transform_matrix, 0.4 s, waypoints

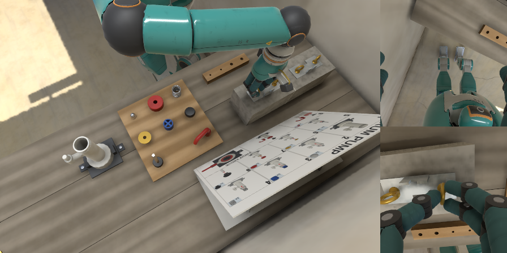R 545 -184 981, 0 0 -100, -44 -90 0, 2, tips 0 -11 146, 12 9 147, -12 7 146. L 424 117 1176, 0 0 -100, 0 -100 0, 126, tips 0 75 145, 12 -74 147, -12 -74 147. Camera 601 -567 1568, -23 28 -93, 80 60 -1
right matrix: 0.896 -0.444 0.001 0.545 -0.444 -0.896 0.000 -0.184 0.001 0.000 -1.000 0.981; gripper: 0.002; thumb: 0.000 -0.011 0.146; index: 0.012 0.009 0.147; middle: -0.012 0.007 0.146
left matrix: 1.000 0.000 -0.001 0.424 0.000 -1.000 0.000 0.117 -0.001 0.000 -1.000 1.176; gripper: 0.126; thumb: 0.000 0.075 0.145; index: 0.012 -0.074 0.147; middle: -0.012 -0.074 0.147

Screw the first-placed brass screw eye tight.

right matrix: 0.980 -0.198 0.002 0.545 -0.198 -0.980 0.001 -0.184 0.002 -0.001 -1.000 0.991; gripper: 0.011; thumb: 0.000 -0.016 0.146; index: 0.012 0.015 0.147; middle: -0.012 0.012 0.145
left matrix: 1.000 0.000 0.000 0.424 0.000 -1.000 0.000 0.117 0.000 0.000 -1.000 1.176
